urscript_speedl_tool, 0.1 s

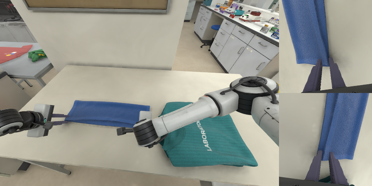R 26 524 275, 4 85 53, 7 -53 84, 20. L -405 524 310, 4 85 53, -6 53 -85, 20. Base. Head 0 46. Camera 1371, 0 72 70, 100 0 0

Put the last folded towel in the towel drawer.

speedl(in_tool([-0.001, -0.029, -0.024, 0.00, 0.00, 0.00]), a=5) # right
rq_move(215) # right
speedl(in_tool([0.001, 0.031, -0.020, 0.00, 0.00, 0.00]), a=5) # left
rq_move(216) # left
set_base([0.000, 0.000, 0.00])
set_head([0.00, 0.00])
